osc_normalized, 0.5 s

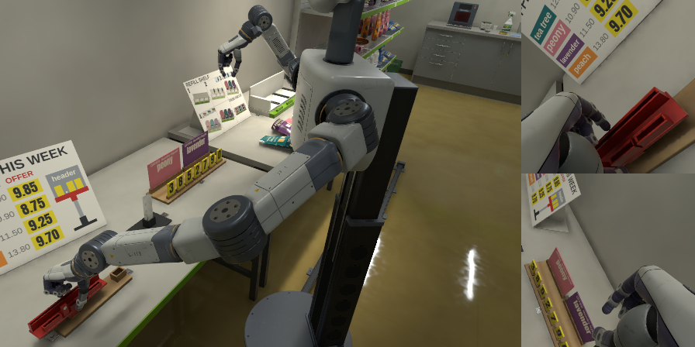R 307 -427 440, 0 0 -100, 100 0 0, 9, tips 15 30 125, 16 63 125, 6 44 74, -10 40 66, -21 39 59. L 714 273 71, 18 19 -97, -81 58 -4, 32, tips 15 -14 124, 15 -79 126, 7 -44 74, -10 -40 66, -21 -39 60. Base. Camera 382 920 831, -14 -84 -52, -99 12 8

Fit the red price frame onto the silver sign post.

[0.000, 0.000, 0.000, 0.000, 0.000, 0.000, 0.82, 0.000, 0.000, 0.000, 0.000, 0.000, 0.000, 0.000, 0.000, 0.000, 0.000, 0.000, 0.000, 0.000, 0.000, 0.000, 0.001, 0.000, -0.015, 0.000, 0.000, 0.000, 0.46, -0.001, -0.036, 0.001, 0.000, 0.031, 0.000, 0.000, 0.000, 0.000, 0.000, 0.000, 0.000, 0.000, 0.000, 0.000, 0.000, 0.000, 0.000]
